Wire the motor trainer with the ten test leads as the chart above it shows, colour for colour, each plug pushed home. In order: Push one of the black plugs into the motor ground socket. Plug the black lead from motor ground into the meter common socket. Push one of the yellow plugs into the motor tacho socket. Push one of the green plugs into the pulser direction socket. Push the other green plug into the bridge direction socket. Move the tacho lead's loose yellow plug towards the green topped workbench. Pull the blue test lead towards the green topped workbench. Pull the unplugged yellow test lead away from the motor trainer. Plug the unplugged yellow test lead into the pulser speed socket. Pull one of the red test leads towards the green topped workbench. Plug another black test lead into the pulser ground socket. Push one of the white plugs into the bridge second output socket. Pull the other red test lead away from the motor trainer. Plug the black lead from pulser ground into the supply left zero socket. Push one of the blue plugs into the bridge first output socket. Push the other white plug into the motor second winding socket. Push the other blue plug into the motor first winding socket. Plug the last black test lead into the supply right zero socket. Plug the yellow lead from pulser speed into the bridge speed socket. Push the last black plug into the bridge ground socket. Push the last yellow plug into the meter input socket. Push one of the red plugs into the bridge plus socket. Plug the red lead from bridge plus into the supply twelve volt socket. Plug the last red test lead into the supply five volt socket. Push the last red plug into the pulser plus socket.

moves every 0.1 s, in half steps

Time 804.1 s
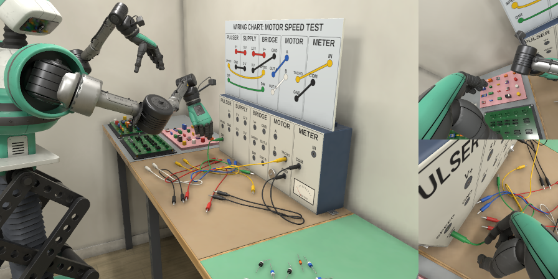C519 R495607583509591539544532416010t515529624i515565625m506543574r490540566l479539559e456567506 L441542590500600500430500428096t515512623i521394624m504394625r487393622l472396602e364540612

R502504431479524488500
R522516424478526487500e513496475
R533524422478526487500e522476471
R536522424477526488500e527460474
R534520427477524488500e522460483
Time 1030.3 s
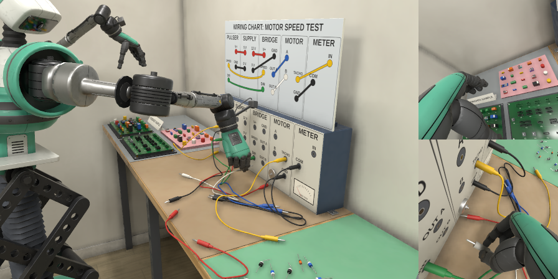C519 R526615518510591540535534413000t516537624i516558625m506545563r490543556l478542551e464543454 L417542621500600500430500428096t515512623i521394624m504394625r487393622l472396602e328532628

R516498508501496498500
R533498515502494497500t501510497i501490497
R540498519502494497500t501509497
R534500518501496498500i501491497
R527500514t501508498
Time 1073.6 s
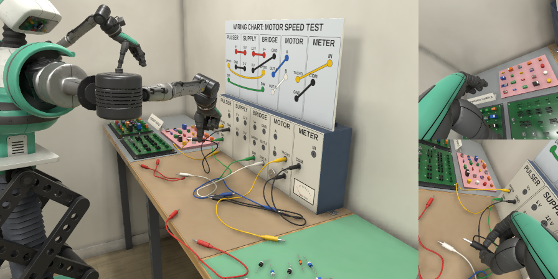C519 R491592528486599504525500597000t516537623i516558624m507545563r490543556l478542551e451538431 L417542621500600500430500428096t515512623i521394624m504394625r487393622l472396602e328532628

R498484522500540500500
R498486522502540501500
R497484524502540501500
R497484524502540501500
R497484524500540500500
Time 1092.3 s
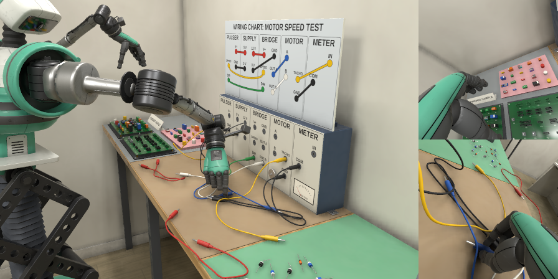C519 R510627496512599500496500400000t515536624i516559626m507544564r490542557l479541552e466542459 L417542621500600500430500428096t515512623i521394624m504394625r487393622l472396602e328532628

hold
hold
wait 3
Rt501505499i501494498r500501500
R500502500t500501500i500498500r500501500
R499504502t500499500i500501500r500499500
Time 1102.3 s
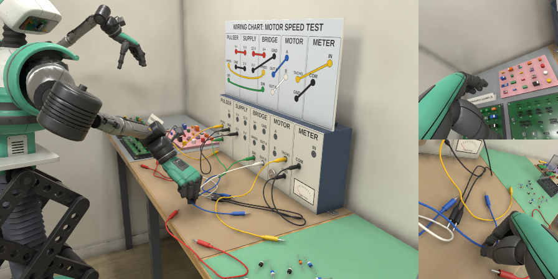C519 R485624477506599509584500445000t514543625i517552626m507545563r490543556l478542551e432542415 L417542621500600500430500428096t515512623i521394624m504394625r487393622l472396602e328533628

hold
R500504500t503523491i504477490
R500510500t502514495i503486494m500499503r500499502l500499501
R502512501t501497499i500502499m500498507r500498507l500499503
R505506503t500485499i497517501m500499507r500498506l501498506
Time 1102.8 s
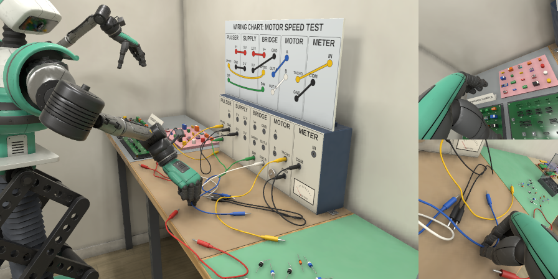C519 R485626477506599508584500445000t515542625i518553625m507544567r490541560l478541553e433542415 L417542621500600500430500428096t515512623i521394624m504394625r487393622l472396602e328533628

R509496505t499482499i497517500m500499508e509492505
R512486507503500499500i497514499m500500506r500500502l500499503e509488505 Le500496500
R514472508t500494500i499504499m500500502r500500502l500500502
R513460505m500500501r500500502
R516446508i500499500r500500502l500500502
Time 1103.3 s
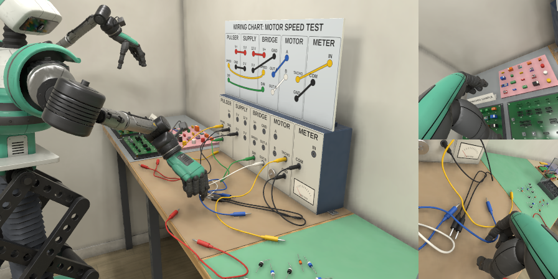C519 R488621479506599510584500445015t515526624i515568625m507543573r490541564l478540558e433541416 L417542621500600500430500428096t515512623i521394624m504394625r487393622l472396602e328532628

R515450506i500499500r500500502
R509468505
R503486502l501500501
hold
hold
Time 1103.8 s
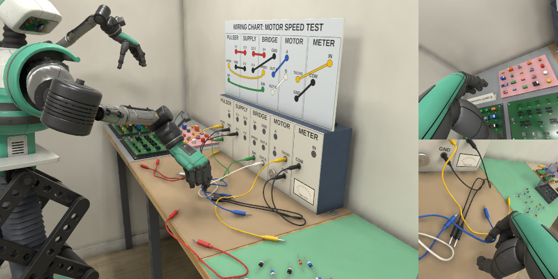C519 R490614480506599510584500445014t515526625i515568625m507543574r490541566l479539560e432540415 L417542621500600500430500428096t515512623i521394624m504394625r487393622l472396602e328532628

R500500500t500504500i500498500
Rt500506500i500496500
Ri500496500
Rt500505500i500495500
Rt500505500i500495500
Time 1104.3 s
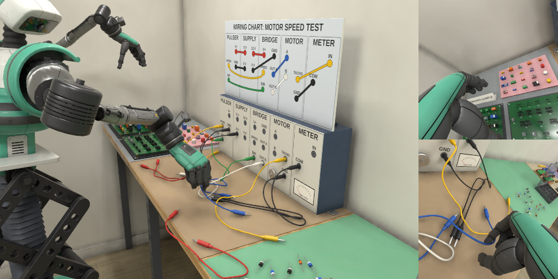C519 R490614480506599510584500445005t515533625i515563625m507543574r490541566l479539560e433540415 L417542621500600500430500428096t515512623i521394624m504394625r487393622l472396602e328532628

Rt500505500i501495500
Rt500505500i501495500
Rt500505500i501495500
Rt500505500i500495500
Rt500505500i500495500
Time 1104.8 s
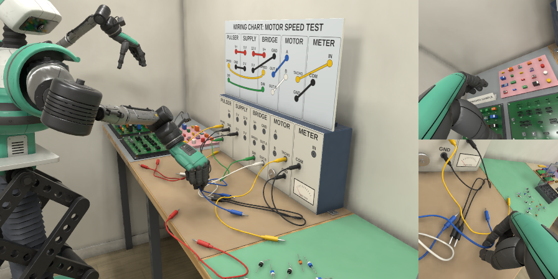C519 R490614480506599510584500445000t515540625i516555626m507543574r490541566l479539560e433540415 L417542621500600500430500428096t515512623i521394624m504394625r487393622l472396602e328532628

Rt500506500i501495500
Rt500506499i501494499
Ri501493498
hold
Rt500512495i502487495m500500498r500500498l500500498
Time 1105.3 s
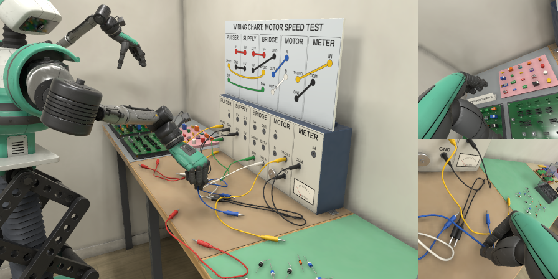C519 R490614480506599510584500445000t516543625i516553626m507543574r490541566l479539560e433540415 L417542621500600500430500428096t515512623i521394624m504394625r487393622l472396602e328532628

Rt502519492i504480492m500500497r500500497
Rt502521491i504478491m500500497l501500497
Rm500500497r500500497
Rm500500497r500500497l501500498
Rm500500497l500500498
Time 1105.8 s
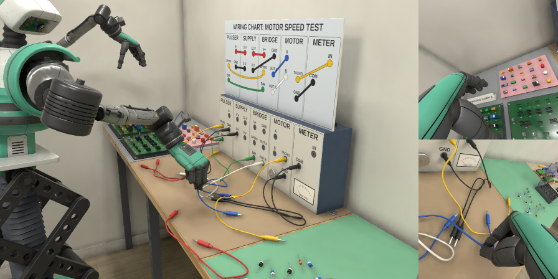C519 R490614480506599510584500445000t516542625i517551626m507543569r490540561l479540556e433540415 L417542621500600500430500428096t515512623i521394624m504394625r487393622l472396602e328532628

R511500497m500500497r500500497l500500498
R529500494m500500497l500500498
R546498493m500500497r500501497l500501498
R551498493m500500497l500501498
R553500492m500501498r500501498l500501498
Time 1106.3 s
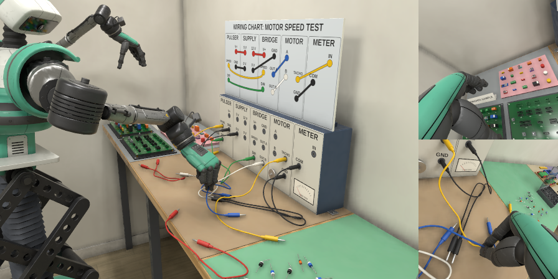C519 R499614478506599510584501445000t516542625i517551626m507543564r490541558l479541553e435540416 L417542621500600500430500428096t515512623i521394624m504394625r487393622l472396602e328532628

R552502494
R552504498m500501499r499501499l500501499
R551506505498500499500m500501499l500501499
R551510507r500501499
R550512509499498497500r500501499
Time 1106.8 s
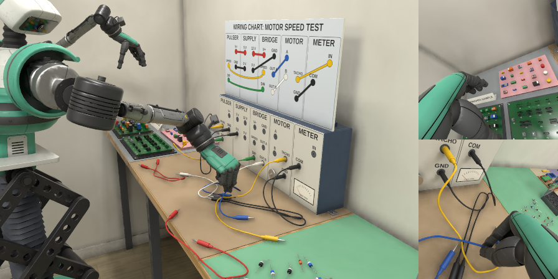C519 R513616479506599509584500445000t516542625i517551626m507545563r490542556l478542551e442540421 L417542621500600500430500428096t515512623i521394624m504394625r487393622l472396602e328532628

R550514509
R549514508
R540522507
R523534504
R509534501
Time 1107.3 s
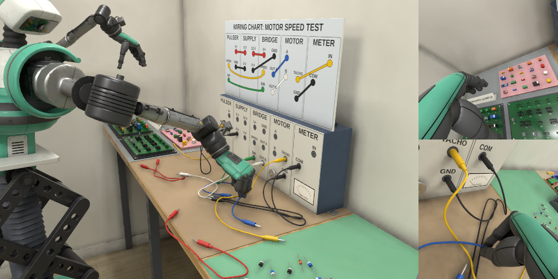C519 R522622481506599509584499446000t516542625i517551626m507545563r490543556l478542551e449540428 L417542621500600500430500428096t515512623i521394624m504394625r487393622l472396602e328532628

R503518499
R500504500
hold
hold
R500506500t501519492i503482492m500500501r500500501l500500501
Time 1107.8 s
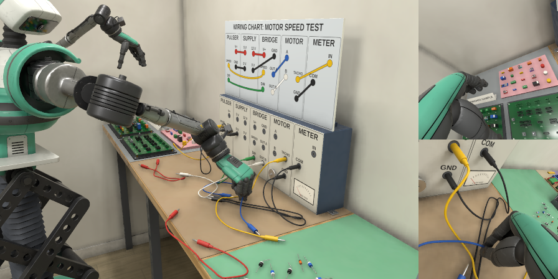C519 R523623481507599509584499446000t516542625i517551626m507545563r490543556l478542551e450541429 L417542621500600500430500428096t515512623i521394624m504394625r487393622l472396602e328532628

R500510500t500504497i501496497m500499505r500500503
R500512500t499488500i498512500m500499509r500498508l500499504
R500508500t499482500i497518500m499501507r500499506l501498505
Rt500481500i498518500m499500506
Rt500490500i499510500m500500502r500500502
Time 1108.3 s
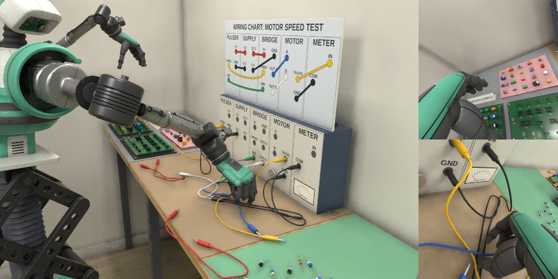C519 R523625480507599509584499446013t515528624i515567625m506545572r490541563l478540556e450541430 L417542621500600500430500428096t515512623i521394624m504394625r487393622l472396602e328532628

R500492500i500503500r500500502l500500502
R500482500m500499501
R500464500i500499500r500500502l500500502
R498456499r500499501
R498468499m500500501r500499501
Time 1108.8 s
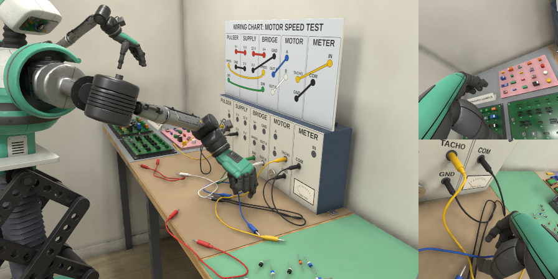C519 R523619480507599509584499446017t515524624i515569625m506543574r490541566l478540559e449540428 L417542621500600500430500428096t515512623i521394624m504394625r487393622l472396602e328532628

R500486500
R500498500l501499501
hold
hold
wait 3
R499500502
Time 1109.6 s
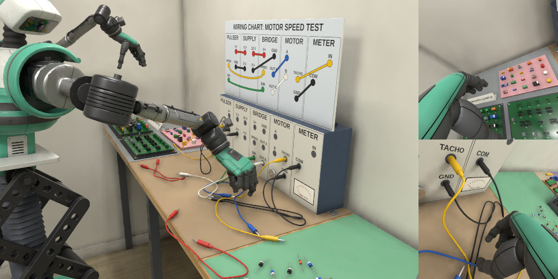C519 R522618480507599509584499446017t515524624i515569625m506543574r490540566l479539560e448540427 L417542621500600500430500428096t515512623i521394624m504394625r487393622l472396602e328532628

R499502502e503494502
Re505490503
hold
R498502499499500502500
Re501500498
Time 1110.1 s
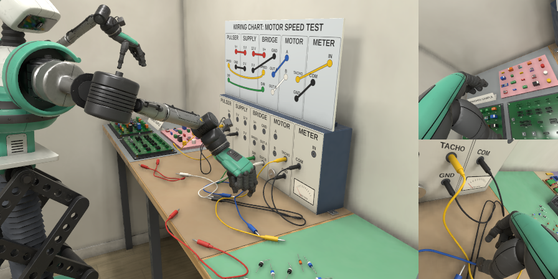C519 R522618481506599509584499446017t515524624i515569625m506543574r490540566l479539560e449539428 L417542621500600500430500428096t515512623i521394624m504394625r487393622l472396602e327531628

Re498496499
R498500499e499498497
Re499498497
R498500499e501498498
R500500500502500501500
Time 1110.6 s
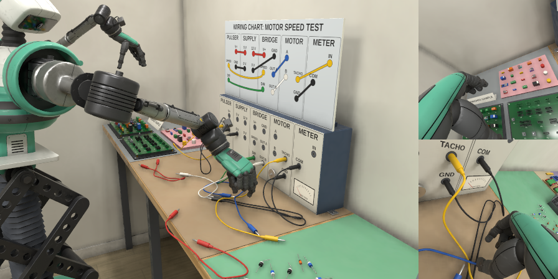C519 R522618480506599509584499446017t515524624i515569625m506543574r490540566l479539560e449539428 L417542621500600500430500428096t515512623i521394624m504394625r487393622l472396602e327532628

Re501498498
R499500497
Re501498498
hold
R500500500
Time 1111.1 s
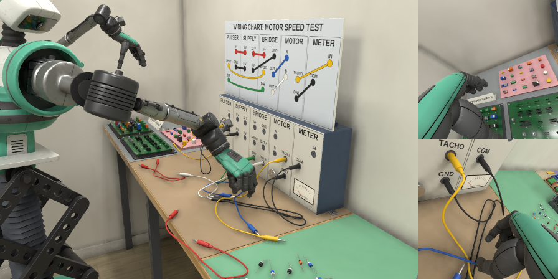C519 R522619480506599509584500446017t515524624i515569625m506543574r490540566l479539560e449538428 L417542621500600500430500428096t515512623i521394624m504394625r487393622l472396602e327531628

hold
R499500497
hold
R499500497500502500500
R499500497
R499500497
R499500497
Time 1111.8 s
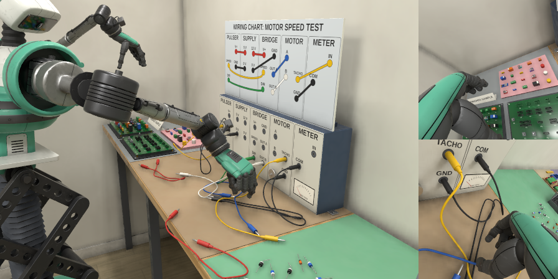C519 R522619479506599509584500445017t515524624i515569625m506543574r490540566l479539560e448538428 L417542621500600500430500428096t515512623i521394624m504394625r487393622l472396602e327531628

R499500497e517446519
R496498500500506500500t500505500i500495500e544360575 Le505506499
R484508507500516500500e551358594
R474518531498524503500t500505500i500495500
R476484572500530500500
